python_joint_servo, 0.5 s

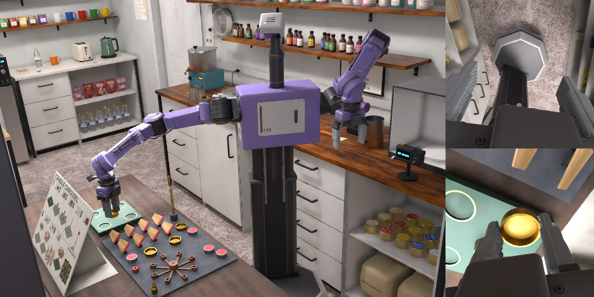R joints 120 110 56 76 -67 -101 -64, 284 -718 100, 0 1 -100, 91 -42 -1, 44. L joints 166 28 29 113 -9 -84 77, 424 183 357, 0 0 -100, 25 -97 0, 94. Torso joints 830. Base. Camera 1908 -370 987, -92 6 -38, 9 99 -7
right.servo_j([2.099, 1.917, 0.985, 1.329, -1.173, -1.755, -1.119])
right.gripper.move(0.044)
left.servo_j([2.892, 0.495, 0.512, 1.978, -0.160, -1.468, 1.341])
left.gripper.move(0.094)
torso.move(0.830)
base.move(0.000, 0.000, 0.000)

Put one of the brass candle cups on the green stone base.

right.servo_j([2.146, 1.831, 0.789, 1.068, -1.134, -1.562, -1.375])
right.gripper.move(0.039)
left.servo_j([2.893, 0.497, 0.511, 1.980, -0.160, -1.468, 1.341])
